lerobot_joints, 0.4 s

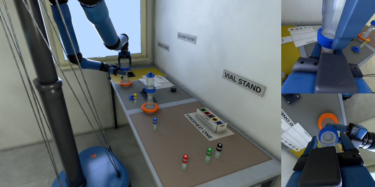R joints -45 42 49 0 -90 167, 493 202 975, -1 0 -100, -85 52 1, 76. L joints 30 1 67 84 -79 -111, 493 202 922, 61 -78 -17, -79 -62 0, 41. Torso joints 816. Base. Camera -238 -962 1419, 54 71 -46, 79 -61 -2
{"right_j1.pos": -45.2, "right_j2.pos": 41.7, "right_j3.pos": 48.7, "right_j4.pos": 0.4, "right_j5.pos": -90.4, "right_j6.pos": 166.8, "right_grip.pos": 81, "left_j1.pos": 29.8, "left_j2.pos": 0.6, "left_j3.pos": 66.9, "left_j4.pos": 83.7, "left_j5.pos": -78.7, "left_j6.pos": -111.1, "left_grip.pos": 44, "t1.pos": 815.6, "forward.pos": 0.0, "left.pos": 0.0, "turn_left.pos": 0.0}

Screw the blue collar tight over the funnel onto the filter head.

{"right_j1.pos": -45.3, "right_j2.pos": 41.4, "right_j3.pos": 49.4, "right_j4.pos": 0.1, "right_j5.pos": -90.6, "right_j6.pos": 144.6, "right_grip.pos": 81, "left_j1.pos": 29.9, "left_j2.pos": 0.5, "left_j3.pos": 67.0, "left_j4.pos": 83.7, "left_j5.pos": -78.7, "left_j6.pos": -111.1, "left_grip.pos": 35, "t1.pos": 815.8, "forward.pos": 0.1, "left.pos": 0.0, "turn_left.pos": 0.0}
